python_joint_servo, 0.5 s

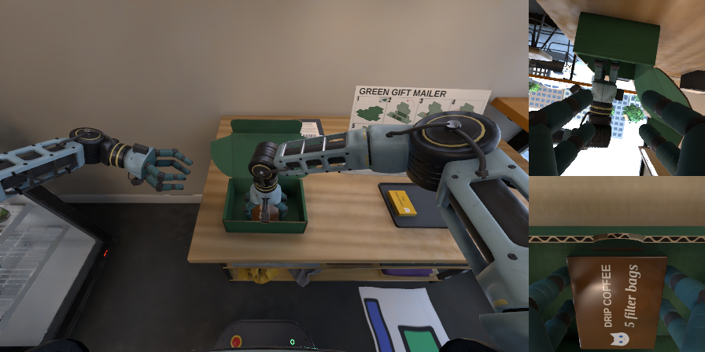R joints 93 12 -114 88 -86 66 166, 448 -3 833, 1 0 -100, 1 100 0, 78, tips 19 -46 131, 19 47 131, -19 47 131, -19 -47 131. L joints 87 65 -107 80 -17 72 -4, 484 221 964, -6 -91 -40, 99 0 -16, 44, tips 19 30 131, 19 -30 131, -19 -30 131, -19 30 131. Torso joints 684. Base. Head 0 50. Camera 131 2 1379, 64 0 -77, 0 -100 0
right.servo_j([1.623, 0.202, -1.998, 1.536, -1.509, 1.154, 2.892])
right.gripper.move(0.078)
right.move_thumb(0.019, -0.046, 0.131)
right.move_index(0.019, 0.047, 0.131)
right.move_middle(-0.019, 0.047, 0.131)
right.move_ring(-0.019, -0.047, 0.131)
left.servo_j([1.510, 1.126, -1.860, 1.404, -0.305, 1.248, -0.074])
left.gripper.move(0.044)
left.move_thumb(0.019, 0.030, 0.131)
left.move_index(0.019, -0.030, 0.131)
left.move_middle(-0.019, -0.030, 0.131)
left.move_ring(-0.019, 0.030, 0.131)
torso.move(0.684)
base.move(0.000, 0.000, 0.000)
head.move(-0.001, 0.873)

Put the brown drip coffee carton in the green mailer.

right.servo_j([1.621, 0.200, -1.998, 1.531, -1.505, 1.156, 2.888])
right.gripper.move(0.106)
right.move_thumb(0.019, -0.061, 0.131)
right.move_index(0.019, 0.063, 0.131)
right.move_middle(-0.019, 0.062, 0.131)
right.move_ring(-0.019, -0.062, 0.131)
left.servo_j([1.511, 1.127, -1.860, 1.405, -0.306, 1.248, -0.074])
left.move_middle(-0.019, -0.029, 0.131)
head.move(0.000, 0.871)
